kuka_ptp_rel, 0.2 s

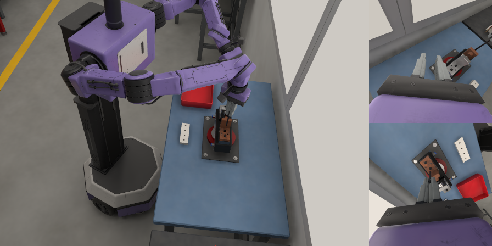R joints 113 8 73 62 -29 -109 -2, 574 -16 1097, 0 0 -100, -100 4 0, 4. L joints 103 77 79 132 40 54 35, 537 205 1080, 76 -29 -58, -36 -93 0, 26. Torso joints 774. Base. Camera 761 -841 1980, -26 59 -76, 87 48 7

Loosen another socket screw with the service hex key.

R: PTP_REL {A1 3.37, A2 -1.62, A3 -6.25, A4 -0.33, A5 4.43, A6 3.76, A7 19.95}
R: GRIP(0.4)
L: PTP_REL {A1 -0.01, A2 0.06, A3 -0.01, A4 0.02, A5 0.01, A6 -0.05, A7 -0.02}
